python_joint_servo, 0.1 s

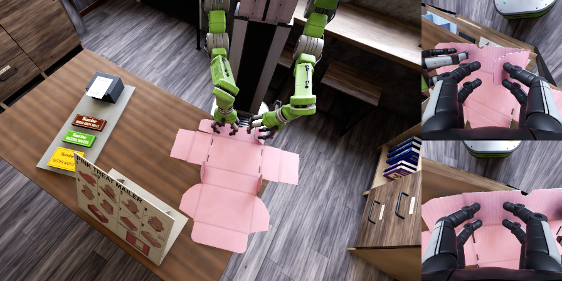R joints -17 -19 52 74 53 -132 -23, 436 -68 20, 1 9 -100, 1 100 9, 39, tips 18 -27 147, 18 28 147, -18 28 146, -18 -27 147. L joints -4 -33 78 56 69 -122 -40, 438 62 61, 0 -45 -89, 1 89 -45, 39, tips 18 27 146, 18 -27 147, -18 -27 147, -18 28 146. Torso joints 691. Base. Camera 944 -50 880, -45 -7 -89, -22 98 3
right.servo_j([-0.293, -0.327, 0.900, 1.291, 0.933, -2.310, -0.401])
right.gripper.move(0.039)
right.move_thumb(0.018, -0.027, 0.147)
right.move_index(0.018, 0.028, 0.147)
right.move_middle(-0.018, 0.028, 0.146)
right.move_ring(-0.018, -0.027, 0.147)
left.servo_j([-0.066, -0.570, 1.355, 0.979, 1.199, -2.126, -0.700])
left.gripper.move(0.039)
left.move_thumb(0.018, 0.027, 0.146)
left.move_index(0.018, -0.027, 0.147)
left.move_middle(-0.018, -0.027, 0.147)
left.move_ring(-0.018, 0.028, 0.146)
torso.move(0.691)
base.move(0.000, 0.000, 0.000)

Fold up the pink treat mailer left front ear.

right.servo_j([-0.281, -0.329, 0.879, 1.297, 0.930, -2.282, -0.428])
right.gripper.move(0.044)
right.move_thumb(0.018, -0.032, 0.148)
right.move_index(0.018, 0.027, 0.147)
right.move_middle(-0.018, 0.028, 0.147)
right.move_ring(-0.018, -0.032, 0.148)
left.servo_j([-0.079, -0.549, 1.304, 0.976, 1.168, -2.069, -0.735])
left.move_thumb(0.018, 0.028, 0.147)
left.move_index(0.018, -0.028, 0.147)
left.move_middle(-0.018, -0.028, 0.147)
left.move_ring(-0.018, 0.027, 0.146)
